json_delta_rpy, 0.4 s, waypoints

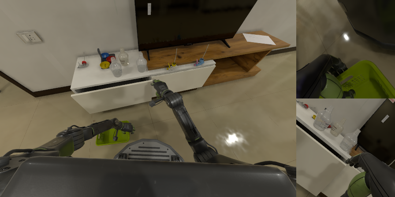R 522 -30 436, 39 16 -91, 84 35 42, 96, tips 15 -12 123, 21 104 125, 4 106 126, -13 107 122, -28 104 102. L 337 186 75, -3 15 -99, -15 98 15, 45, tips 15 -17 124, 21 -76 125, 4 -77 125, -12 -78 122, -27 -79 109. Base. Camera 92 3 973, 57 2 -82, 4 -100 0

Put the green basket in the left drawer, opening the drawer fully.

{"right": {"position": {"x": 0.0, "y": 0.1, "z": 0.0}, "thumb": {"thumb_x": -0.2, "thumb_y": 0.2, "thumb_z": 0.1}, "index": {"index_x": 0.0, "index_y": 2.1, "index_z": -0.2}, "middle": {"middle_x": 0.0, "middle_y": 0.2, "middle_z": 0.0}, "ring": {"ring_x": -0.1, "ring_y": -0.6, "ring_z": -0.1}, "little": {"little_x": 0.0, "little_y": -0.1, "little_z": 0.0}}, "left": {"position": {"x": -0.6, "y": 0.2, "z": -17.0}, "rotation": {"roll": 0.1, "pitch": -0.1, "yaw": 0.0}, "thumb": {"thumb_x": 0.1, "thumb_y": 0.3, "thumb_z": 0.0}, "index": {"index_x": 0.0, "index_y": -0.2, "index_z": 0.0}, "middle": {"middle_x": 0.0, "middle_y": -0.2, "middle_z": 0.0}, "ring": {"ring_x": 0.0, "ring_y": 0.2, "ring_z": 0.0}, "little": {"little_x": 0.1, "little_y": 0.2, "little_z": 0.0}}, "base": {"forward": -0.2, "left": 0.0, "turn_left": 0.0}}
